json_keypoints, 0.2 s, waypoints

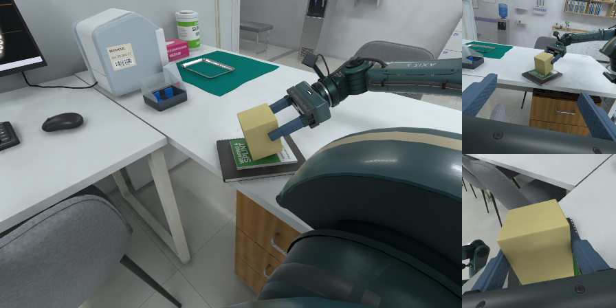R 313 -441 887, 54 68 -49, 79 -62 1, 75. L 341 63 1000, 5 -100 -7, -99 -4 -11, 110. Camera 87 -63 1160, 52 -57 -64, -74 -67 0
{"right": {"points": [247.5, -523.2, 945.5, 275.7, -411.9, 886.6, 350.1, -470.7, 887.6]}, "left": {"points": [335.7, 182.4, 1008.1, 276.9, 60.2, 992.4, 406.0, 65.4, 1006.9]}}

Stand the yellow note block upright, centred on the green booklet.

{"right": {"points": [241.5, -530.6, 939.0, 273.3, -422.4, 880.0, 340.2, -475.1, 880.8]}, "left": {"points": [335.6, 182.4, 1008.1, 276.7, 60.2, 992.4, 405.8, 65.4, 1006.9]}}
